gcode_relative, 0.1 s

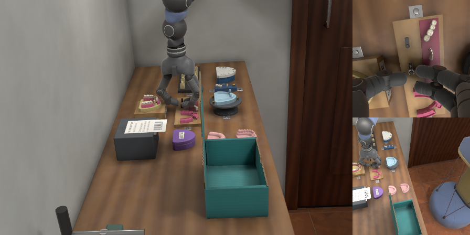R 774 -357 28, -1 0 -100, -92 39 1, 13, tips 0 -19 159, 15 17 161, -15 16 160. Base. Camera 960 955 634, -11 -89 -44, -98 16 -8

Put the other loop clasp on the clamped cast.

G91 G1 X0.0 Y0.0 Z0.0 A0.0 B0.0 C0.0 S6.1
M100 (thumb) 0.0 5.9 0.0
M100 (index) 0.0 -6.5 0.1
M100 (middle) 0.0 -5.1 0.1
